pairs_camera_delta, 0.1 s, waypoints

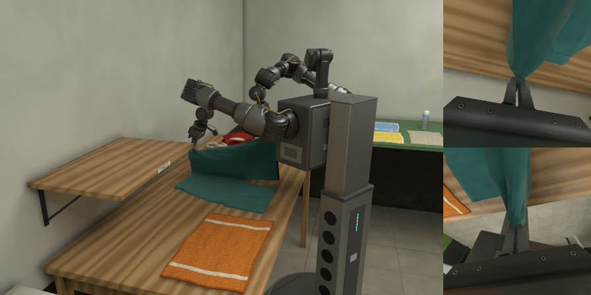R 233 -56 1789, 31 95 2, 38 -15 91, 4. L -156 8 1975, -35 86 38, -33 27 -90, 7. Base. Camera 765, -2 -95 -31

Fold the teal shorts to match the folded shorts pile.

R: position x=-3 y=+3 z=-8 rotation rx=-0.5 ry=+0.1 rz=+0.3 grip=-4 | L: position x=-1 y=+2 z=-4 rotation rx=-0.4 ry=-0.2 rz=+0.1 grip=+1 | base forward=+0 left=+0 turn_left=+0.0
